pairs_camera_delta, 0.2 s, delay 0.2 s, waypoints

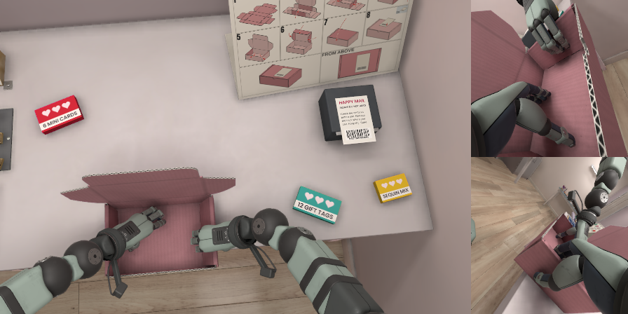R -55 198 933, -15 27 95, -98 6 -17, 25, tips 16 20 104, 17 58 106, 2 57 106, -11 56 102. L -204 177 958, 0 24 97, -73 67 -16, 80, tips 12 9 104, 17 -84 106, 4 -84 104, -11 -86 102. Base. Camera 1785, 1 -26 -97

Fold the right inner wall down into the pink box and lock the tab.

R: position x=+2 y=-2 z=+9 rotation rx=-0.1 ry=+0.9 rz=-0.2 grip=-25 thumb thumb_x=+2 thumb_y=+37 thumb_z=-16 index index_x=+0 index_y=-23 index_z=-9 middle middle_x=+1 middle_y=-13 middle_z=-5 ring ring_x=+0 ring_y=-7 ring_z=+0 | L: position x=-1 y=+6 z=+10 rotation rx=-1.0 ry=-0.5 rz=+0.3 grip=-16 thumb thumb_x=+0 thumb_y=-7 thumb_z=+2 index index_x=+0 index_y=+1 index_z=+0 middle middle_x=+0 middle_y=+0 middle_z=+1 ring ring_x=+0 ring_y=+0 ring_z=+0 | base forward=+0 left=+0 turn_left=+0.0
